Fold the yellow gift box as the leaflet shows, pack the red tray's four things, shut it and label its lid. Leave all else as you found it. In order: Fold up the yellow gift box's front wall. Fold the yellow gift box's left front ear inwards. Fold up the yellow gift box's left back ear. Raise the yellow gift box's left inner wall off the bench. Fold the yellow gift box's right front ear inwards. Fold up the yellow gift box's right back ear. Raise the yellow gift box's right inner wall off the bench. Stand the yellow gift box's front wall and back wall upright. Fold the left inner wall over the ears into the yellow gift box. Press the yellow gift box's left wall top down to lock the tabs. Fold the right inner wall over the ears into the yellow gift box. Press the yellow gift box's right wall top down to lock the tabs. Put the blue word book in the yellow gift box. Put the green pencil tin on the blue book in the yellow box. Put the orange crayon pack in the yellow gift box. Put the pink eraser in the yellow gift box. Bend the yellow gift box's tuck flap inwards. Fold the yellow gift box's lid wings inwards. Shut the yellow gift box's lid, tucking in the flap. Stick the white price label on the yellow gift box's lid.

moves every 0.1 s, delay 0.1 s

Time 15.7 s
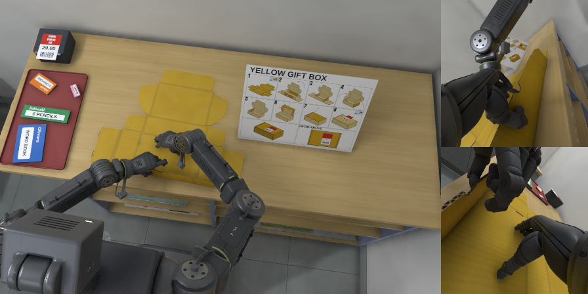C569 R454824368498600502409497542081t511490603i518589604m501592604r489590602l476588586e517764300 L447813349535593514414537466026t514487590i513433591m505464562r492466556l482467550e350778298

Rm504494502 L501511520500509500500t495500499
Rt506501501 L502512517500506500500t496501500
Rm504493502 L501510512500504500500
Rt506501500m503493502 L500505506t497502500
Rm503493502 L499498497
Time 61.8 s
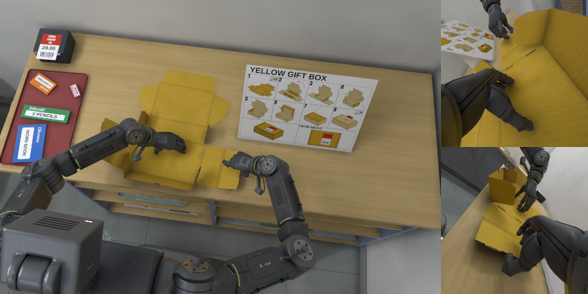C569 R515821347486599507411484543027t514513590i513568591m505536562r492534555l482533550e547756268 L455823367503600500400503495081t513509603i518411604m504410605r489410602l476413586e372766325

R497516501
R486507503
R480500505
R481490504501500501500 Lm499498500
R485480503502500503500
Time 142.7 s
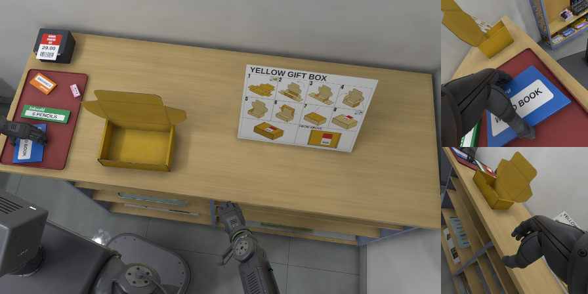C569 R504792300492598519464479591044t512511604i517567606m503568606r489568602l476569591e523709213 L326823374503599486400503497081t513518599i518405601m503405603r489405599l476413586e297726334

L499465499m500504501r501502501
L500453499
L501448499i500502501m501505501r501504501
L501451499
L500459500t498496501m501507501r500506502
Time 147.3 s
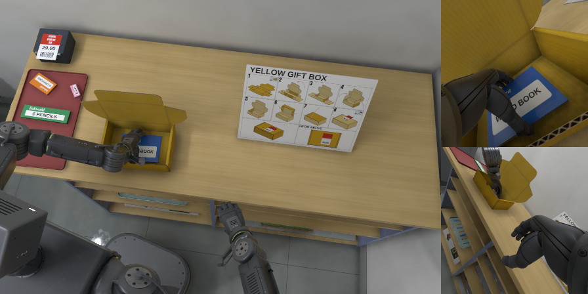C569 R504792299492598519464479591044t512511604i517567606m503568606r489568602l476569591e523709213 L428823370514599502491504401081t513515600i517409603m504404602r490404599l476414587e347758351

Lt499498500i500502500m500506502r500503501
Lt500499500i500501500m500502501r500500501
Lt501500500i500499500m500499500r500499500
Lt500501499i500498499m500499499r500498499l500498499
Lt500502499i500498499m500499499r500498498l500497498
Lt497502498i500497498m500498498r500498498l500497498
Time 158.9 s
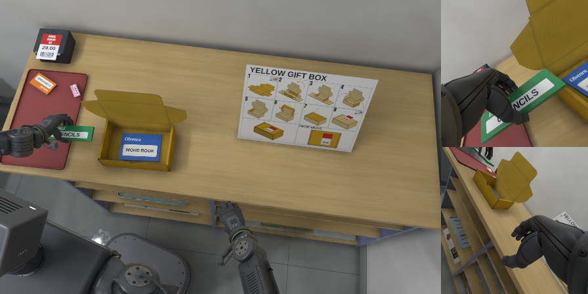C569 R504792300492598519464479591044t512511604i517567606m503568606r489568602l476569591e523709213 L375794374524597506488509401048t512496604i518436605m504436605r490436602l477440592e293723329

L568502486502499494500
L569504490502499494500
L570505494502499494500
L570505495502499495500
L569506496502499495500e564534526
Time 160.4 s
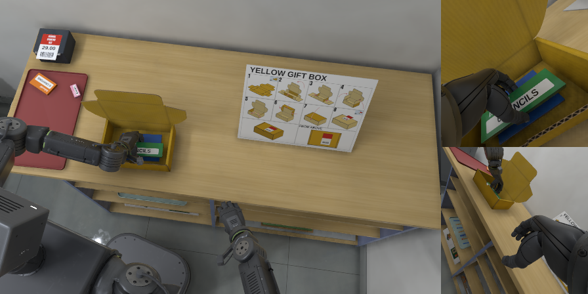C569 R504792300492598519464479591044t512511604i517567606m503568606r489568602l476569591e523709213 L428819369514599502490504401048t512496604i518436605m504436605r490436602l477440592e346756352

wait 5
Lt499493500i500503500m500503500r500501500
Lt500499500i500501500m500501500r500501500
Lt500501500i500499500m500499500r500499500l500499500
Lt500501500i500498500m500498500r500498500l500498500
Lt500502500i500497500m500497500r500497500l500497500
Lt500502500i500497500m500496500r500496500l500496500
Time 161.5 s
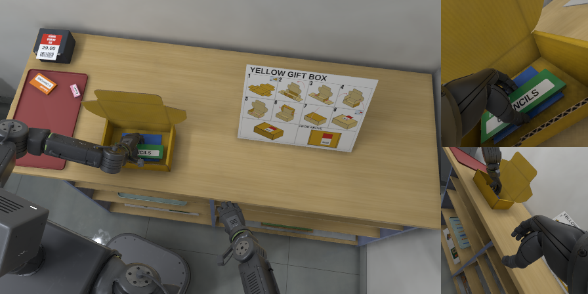C569 R504792300492598519464479591044t512511604i517567606m503568606r489568602l476569591e523709213 L428821369514599503490504401051t512499604i518434605m504435605r490435602l477439592e346757352

Lt500506500i500489500m500486500r500488500l500488500
Lt500503500m500484499l501487499
Lt501500500m500486499r500492500l501489499
Lt501496500m500496499r500497500
L499494500m500502500
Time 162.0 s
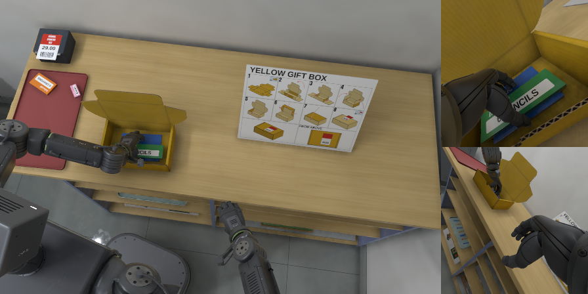C569 R504792300492598519464479591044t512511604i517567606m503568606r489568602l476569591e523709213 L428821369514599503490504401069t512502604i518423605m504418605r489423602l477424591e346757352

L499485499t500498500m500504501l500498499
L499471499502500496500
L498460499504500490500e484487505
L492452498507500485500e472484503
L483448497508500482500l499497499
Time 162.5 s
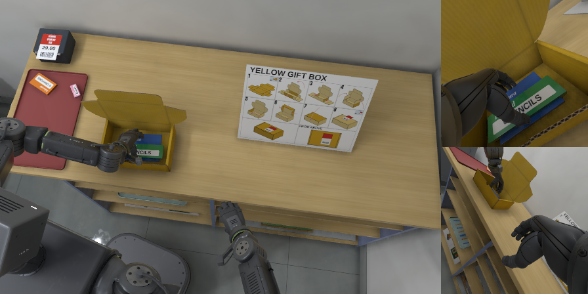C569 R504792300492598519464479591044t512511604i517567606m503568606r489568602l476569591e523709213 L428813369518598504491506401065t513499604i518423605m504422605r489422602l478424591e344755353

L468454498507500483500
L451466499
L437479500502500494500
L429488501e431465474
L426492502e433459469
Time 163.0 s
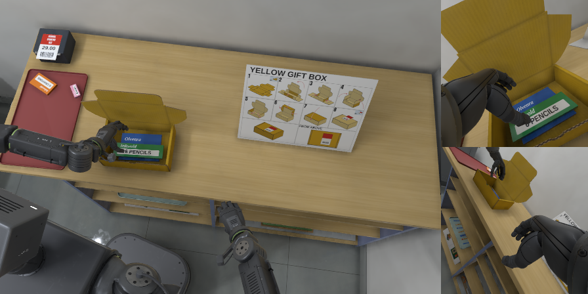C569 R504792300492598519464479591044t512511604i517567606m503568606r489568602l476569591e523709213 L416797369536593512493515401064t513499604i518423605m504422605r489422602l477421590e323747350

L426494503500499499500
L427494506500497500500
L428495510500495500500
L430496516499493501500
L432497524499490501500
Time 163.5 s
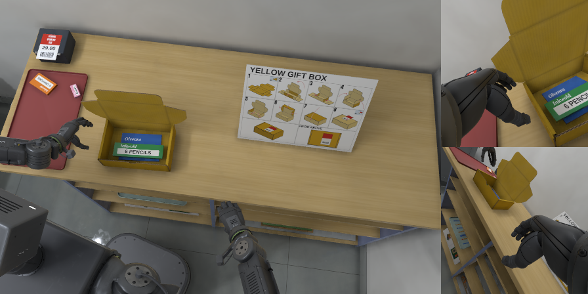C569 R504792300492598519464479591044t512511604i517567606m503568606r489568602l476569591e523709213 L386794371537592513495516401064t513499604i518423605m504422605r489422602l477421590e298730335

L436499532499486501500
L441501539499482501500
L448502546499479501500
L455503551498476501500
L461504553498475502500
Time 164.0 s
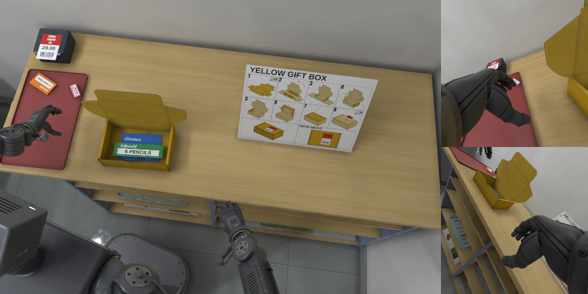C569 R504792300492598519464479591044t512511604i517567606m503568606r489568602l476569591e523709213 L361794384533593518514514402064t513499604i518423605m504422605r489422602l477421590e290720326

L465504554498475502500
L467504555499475502500
L468504555499475502500
L469505555499474502500e521514527
L469505554498474502500e524515528
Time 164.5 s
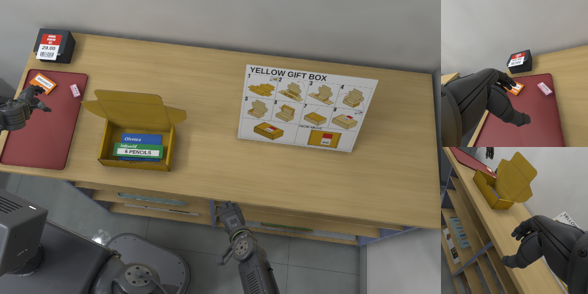C569 R504792300492598519464479591044t512511604i517567606m503568606r489568602l476569591e523709213 L344796409523594526549512414064t513499604i518423605m504422605r489422602l477421590e296725333

L470504554498475502500e528516530
L470504553498475502500e531517530
L473504548499478502500
L479503540499481502500
L485502528500487502500
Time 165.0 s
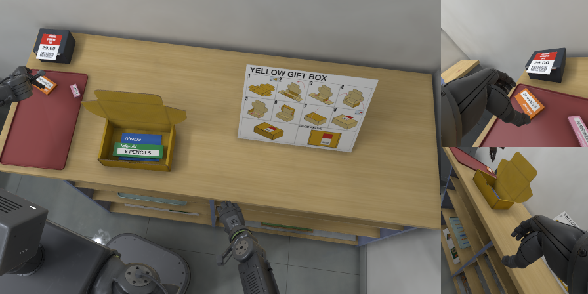C569 R504792300492598519464479591044t512511604i517567606m503568606r489568602l476569591e523709213 L332798431512595529575510435064t513499604i518423605m504422605r489422602l477421590e307731345

L493501515500492501500
hold
hold
hold
hold
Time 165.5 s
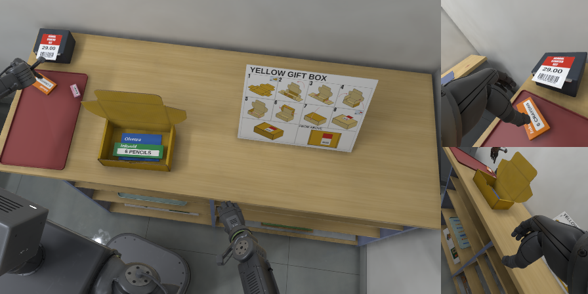C569 R504792300492598519464479591044t512511604i517567606m503568606r489568602l476569591e523709213 L329799437508595529581511442064t513499604i518423605m504422605r489422602l477421590e311733347

L501510500497499500500t500502500i500497500m500498500r500497500l500498499
L501520502494498500500t500507500i500492500m500493500r500492500l500493497
L501529502491497501500t500512498i500487498m500487499r500487499l500492496
L501532503491496501500t500516495i500485495m500484496r500484496l499487492
L501533502491496501500t499514494i500487493m500486494r500487495l500490493
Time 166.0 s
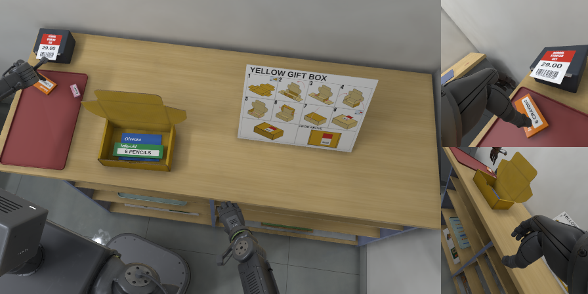C569 R504792300492598519464479591044t512511604i517567606m503568606r489568602l476569591e523709213 L329804437507597525582508443079t513506604i518415605m504415605r489415602l477417588e315735349

L502532502491496501500t500509495i500491495r500491495
L501530501493497500500
L501528501r500498499
L500526500498499500500t500501500
L500524499l499497498
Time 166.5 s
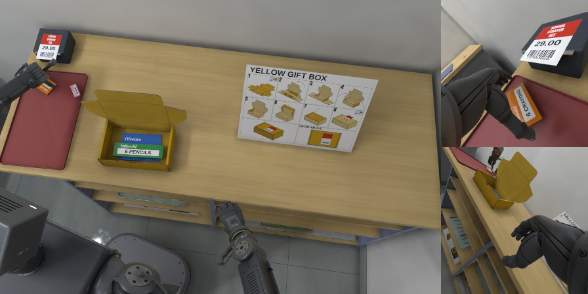C569 R504792300492598519464479591044t512511604i517567606m503568606r489568602l476569591e523709213 L330817438506599514584502446081t513520598i518401599m504401600r489401596l478409584e326742353

L499516499
Ll499497498
Ll499496497
hold
hold
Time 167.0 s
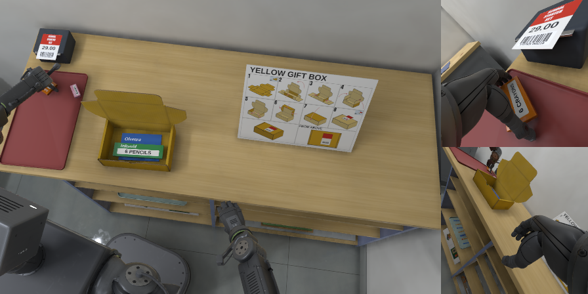C569 R504792300492598519464479591044t512511604i517567606m503568606r489568602l476569591e523709213 L330824438506599513584502447081t513520598i518401598m504401600r489400597l477406581e331746354

hold
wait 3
Lt500495503i500505503m500504503r500505503l500505504
hold
Li500505503m500504503r500505503
Li500505503m500506503r500505503l500505504
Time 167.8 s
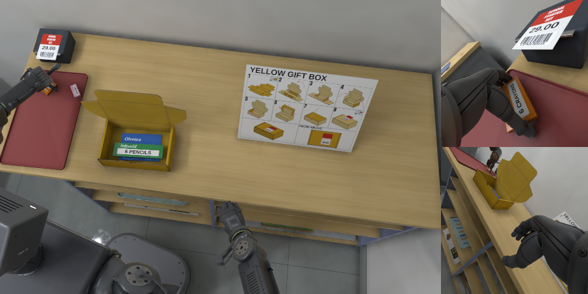C569 R504792300492598519464479591044t512511604i517567606m503568606r489568602l476569591e523709213 L329824438505599513584502447081t513517601i518406601m504403602r489405599l476408583e331746354

Lt500493503i500505503m500506503r500505503l500506504
Lt500492503i500505503m500507503r500505502l500506504
Lt500497501i500501500m500508502r500501500
Lm500508502l500504502
Ll501504502
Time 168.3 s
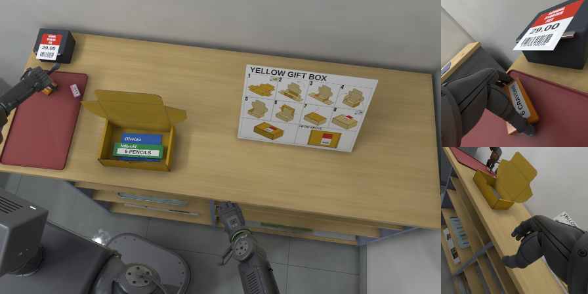C569 R504792300492598519464479591044t512511604i517567606m503568606r489568602l476569591e523709213 L329823438505599513584503447081t513515601i518408603m504406604r489408601l476415588e331746354

hold
Ll500502501
Ll500503502
Ll500504502
Li500501500m500502500l500501500
Lt500494502i500503501m500503500l500493497
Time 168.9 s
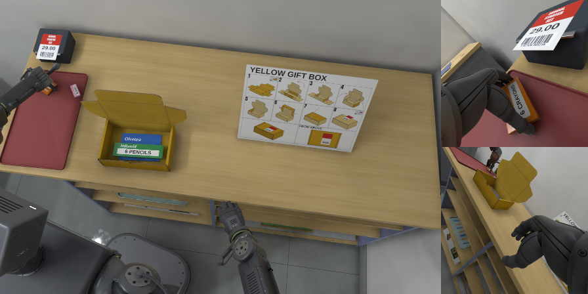C569 R504792300492598519464479591044t512511604i517567606m503568606r489568602l476569591e523709213 L329823438505599513584503447081t513514602i518407602m504406604r489407601l477421590e331746354

Lt500489503i499505502m500505501
Lt500486504i499507503m500506502r500502501
Lt500487503
Lm500507501r500503501
Li500508502r501504501
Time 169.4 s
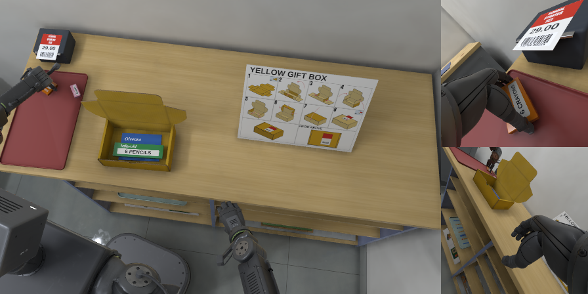C569 R504792300492598519464479591044t512511604i517567606m503568606r489568602l476569591e523709213 L329823438505599513584503446081t513512602i518407603m504406604r489407601l477415587e331746354

hold
hold
L500497499
L500491499
L500479499e487486501
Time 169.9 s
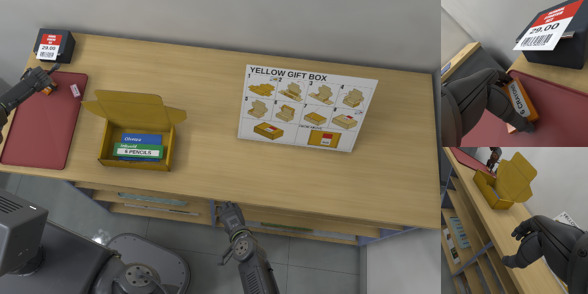C569 R504792300492598519464479591044t512511604i517567606m503568606r489568602l476569591e523709213 L329823438505599513584503446081t513512602i518408602m504407603r489407601l477415587e331746354

L499466499e480479500
L499455498e476474499
L499449498t498489503m499504502r500503501
L500451499
L500458499
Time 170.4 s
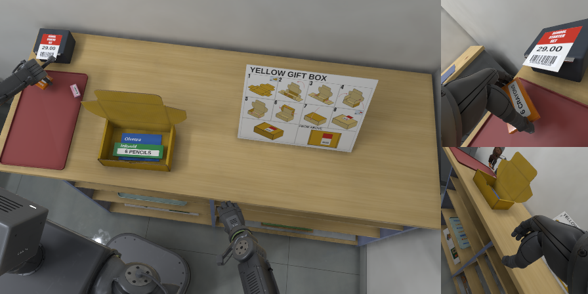C569 R504792300492598519464479591044t512511604i517567606m503568606r489568602l476569591e523709213 L329810438505599513584503447081t513512602i518408602m504408604r489407601l477415587e323738353

L500470499
hold
L500492499
hold
hold
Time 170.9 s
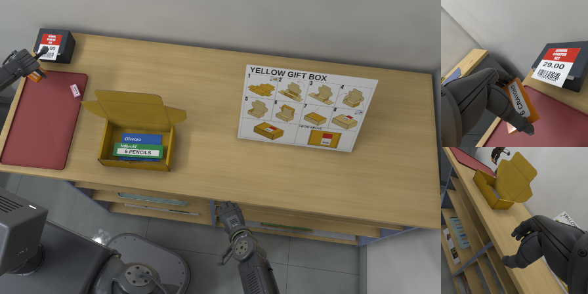C569 R504792300492598519464479591044t512511604i517567606m503568606r489568602l476569591e523709213 L329799438505599513584502446081t512513602i518408603m503408605r489408601l477415587e319733352

hold
L506498485501504500500
L513496470502508499500
L520495452503513498500
L525494441503516497500
L528493435503518497500
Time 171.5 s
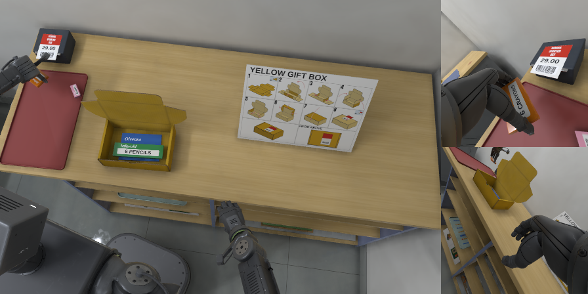C569 R504792300492598519464479591044t512511604i517567606m503568606r489568602l476569591e523709213 L333798431507599514581503441081t512513602i518408603m503408605r489408601l477415587e312731348

L530493432503519497500
L531493432503519497500
L531494432503520496500
L532494433503520496500
L535494435503520496500
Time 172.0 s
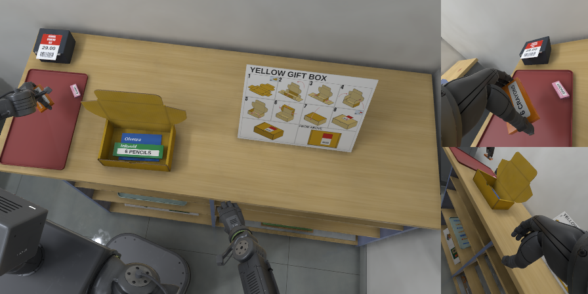C569 R504792300492598519464479591044t512511604i517567606m503568606r489568602l476569591e523709213 L345795405514597517563505423081t512513602i518409603m503408605r489408601l477415587e298726336

L540495438503519497500
L546496443503519497500
L553498450503519497500
L558499457502519497500e514515516
L564500466502518497500
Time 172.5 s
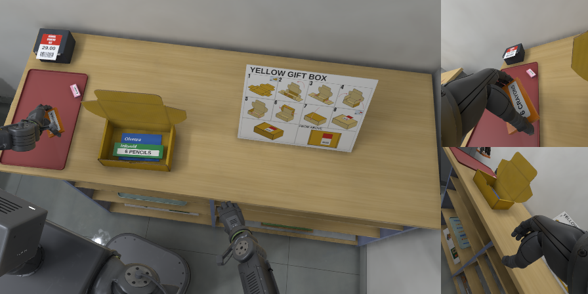C569 R504792300492598519464479591044t512511604i517567606m503568606r489568602l476569591e523709213 L364793380523596517538507408081t512513602i518409603m503408605r489408601l477415587e295726332

L567501474502516497500i501507502m501503500
L569503482503515497500
L571504487503513497500e546530536
L572504491502513497500e558514544
L572504493502512498500e568497550
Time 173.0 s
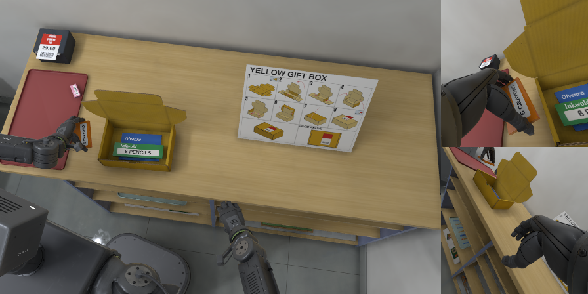C569 R504792300492598519464479591044t512511604i517567606m503568606r489568602l476569591e523709213 L391795370530594515518510402081t512513602i518409603m504408604r489408601l477415587e312737346

L571503495503512498500e570491546
L570503496503512499500e568496535
L570504496503512499500e564504524
L568506496501512500500e561509516
L559516497499510504500t501487503i499506502m499503500r500503501e556510511
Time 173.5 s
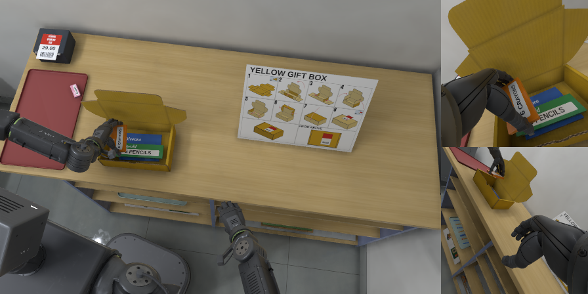C569 R504792300492598519464479591044t512511604i517567606m503568606r489568602l476569591e523709213 L421797369534593512501513401081t512513602i518409603m504408604r489408601l477415587e339737360

L546526500496508510500e553510506
L529534503494505515500e545509502
L515537504492503517500e536508500
L505535503494501513500e525509498
L500532502496500508500t498489503i501508503m500504501
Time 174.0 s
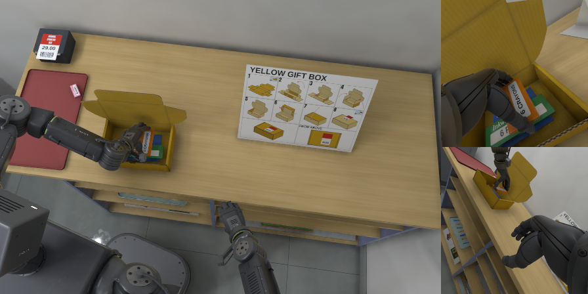C569 R504792300492598519464479591044t512511604i517567606m503568606r489568602l476569591e523709213 L436807369521598505491507401081t514512602i518408602m503408604r489408601l477415587e355740362

L498528501
L498523500
L498516499
L499508499500500500500
hold
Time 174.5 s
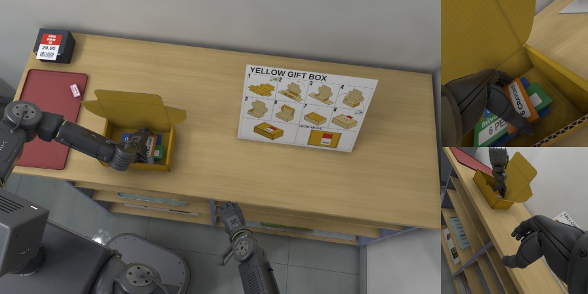C569 R504792300492598519464479591044t512511604i517567606m503568606r489568602l476569591e523709213 L436818369514599501491502400081t512514602i518409603m503408604r489408601l477415587e360745360

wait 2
Lt500494502i500503501m500501500r500502501
Lt501500500i500501500m500500501r500500501l500499500
Lt500501499i500499499m500499499r500499499
Lt500501499i500498499m500498499r500498499l500499499
Lt500502499i500498499m500497498r500497498l500498499
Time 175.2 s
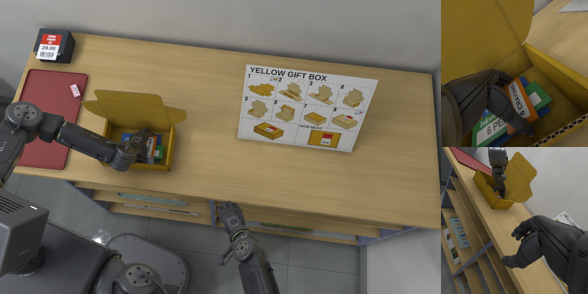C569 R504792300492598519464479591044t512511604i517567606m503568606r489568602l476569591e523709213 L436819369514599501491502400081t513515601i518407602m504407603r489407601l477414587e360745360

Lt500503498i500497498m500497498r500497498l500498499
Lt499505497i500495497m500495497r500495496l500493495
Ll500492494
Lt500502498
Ll499495496
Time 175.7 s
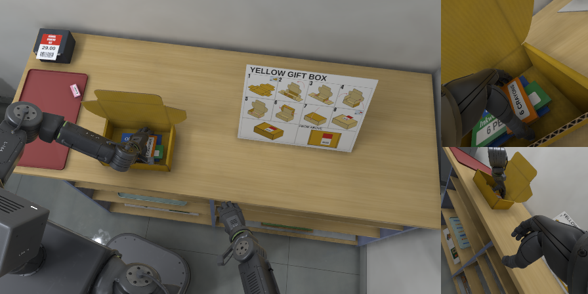C569 R504792300492598519464479591044t512511604i517567606m503568606r489568602l476569591e523709213 L436819369514599501491502400081t512520598i518402599m504402600r489401597l477408583e360745360

L498494500t501500500l499496496
L498484500l499497498
L498472498502500496500e492487505
L498461496504500490500l499498498e484484506
L492455495507500485500e471484505
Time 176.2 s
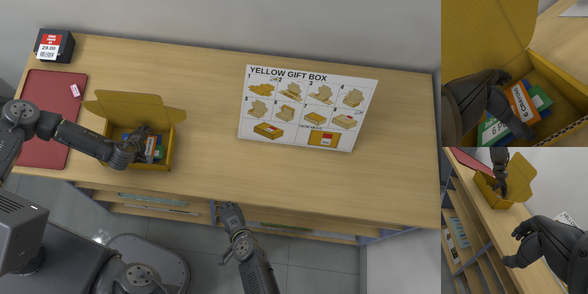C569 R504792300492598519464479591044t512511604i517567606m503568606r489568602l476569591e523709213 L436814369516599502491503401081t513520598i518402599m503401600r489401596l476405580e359743360

L482452495508499482500l500499499e460486502
L467458496507499484500e449486498
L450470498504498489500e440485493
L436483501502497495500e434484487
L429491502500496499500e431483481
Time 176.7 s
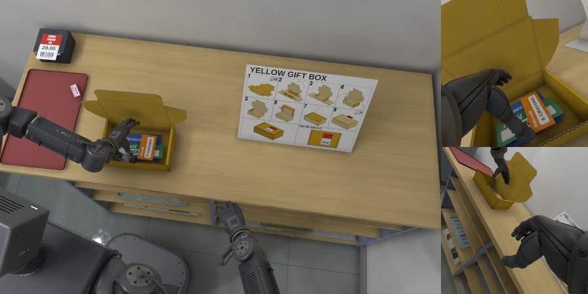C569 R504792300492598519464479591044t512511604i517567606m503568606r489568602l476569591e523709213 L426797368535593510494514401081t513520598i518401599m504401600r489401596l477405581e343737361

L426494503499496501500e430482474
L426495503499496501500e431480468
L426495503499497501500e432477461
L427495502499496501500
L427495503499496502500
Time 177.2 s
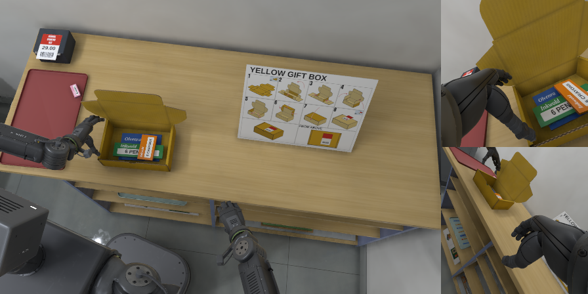C569 R504792300492598519464479591044t512511604i517567606m503568606r489568602l476569591e523709213 L393795370534593512499513401081t513520598i518401599m503401600r489401596l477405581e309727347

L428495505499496502500
L429496512498495502500
L432497520498493503500
L440499533497490504500
L451500546497487505500
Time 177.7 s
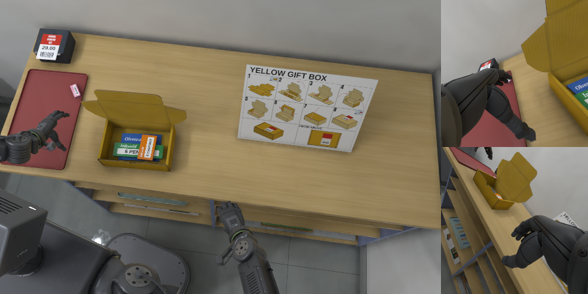C569 R504792300492598519464479591044t512511604i517567606m503568606r489568602l476569591e523709213 L365793376530595512507510401081t513520598i518401599m503401600r489401596l477405581e291719326

L465502558496485505500
L480504566496484506500
L493505570496484506500e529505544
L503506571496484506500
L509505571497484506500
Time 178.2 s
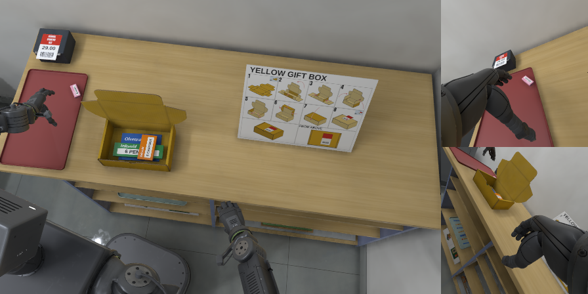C569 R504792300492598519464479591044t512511604i517567606m503568606r489568602l476569591e523709213 L356795399522597511525505403081t513520598i518401599m503401600r489401596l477405581e294720332

L512505570497484506500
L512504563497486506500
L511504552498488505500
L508502536499492504500
L505501519500495502500
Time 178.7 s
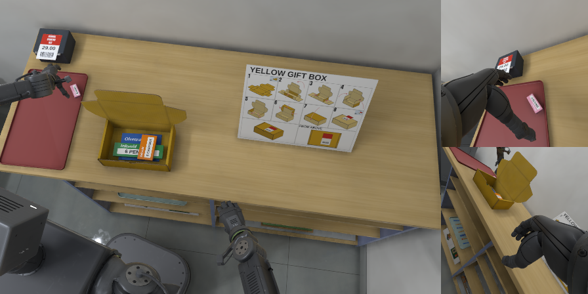C569 R504792300492598519464479591044t512511604i517567606m503568606r489568602l476569591e523709213 L360798425512599509543503410081t513520598i518401599m503401600r489401596l477405581e313723351

hold
hold
hold
hold
hold
hold
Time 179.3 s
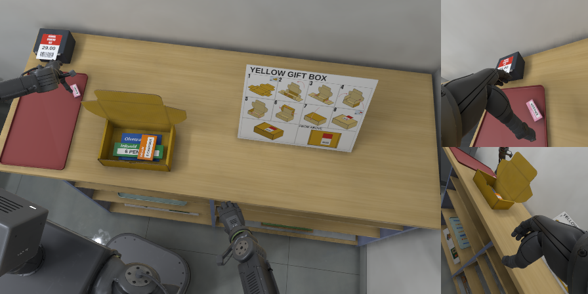C569 R504792300492598519464479591044t512511604i517567606m503568606r489568602l476569591e523709213 L361798428511599510546504411081t513520598i518401599m503401600r489401596l477405581e318724354

L500511501500502500500t500495503i499506504m500506504r501505503l500510507e506502503
L500522502500503500500t500489505i499511506m500511505r501510506l500514509e510506505
L500531503500505500500t500489506i500514506m500512505r500511505
L500535503500505501500i500514503m500512502r500511503l500503502
L500534503500505500500t500493502i500510501m500510501r500511501l500502501
L500534502500504500500t500494501m500505500r500506500
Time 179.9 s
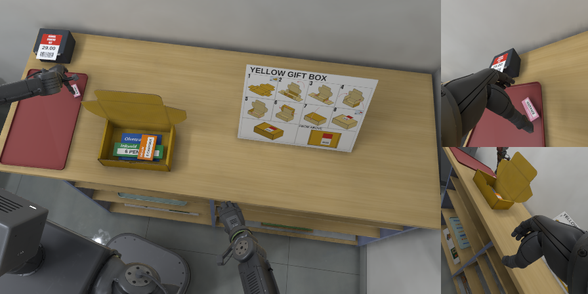C569 R504792300492598519464479591044t512511604i517567606m503568606r489568602l476569591e523709213 L361806430511599509542503409081t513510603i518416605m504414605r489412602l477418589e321727355

L500530501m500504500r500505500l500502501
L500528500501502500500m500502500r500502500
L500525499t500498500
L499522499t500498499
L500515499t500498501i500502501m500501500
